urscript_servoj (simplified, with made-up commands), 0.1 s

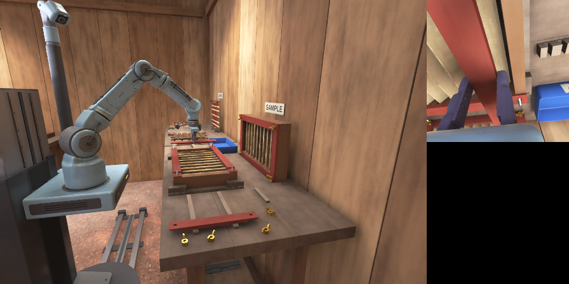R joints -43 42 -16 89 -2 60 5, 537 303 122, 0 -1 -100, -1 100 -1, 33. Torso joints 497. Base. Camera 403 -864 391, 21 95 -23, 98 -21 0
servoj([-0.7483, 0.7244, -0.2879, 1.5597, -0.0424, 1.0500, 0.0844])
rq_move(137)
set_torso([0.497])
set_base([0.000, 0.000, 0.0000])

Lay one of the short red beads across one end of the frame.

servoj([-0.7821, 0.7722, -0.2816, 1.4868, -0.0448, 1.0762, 0.1249])
rq_move(255)
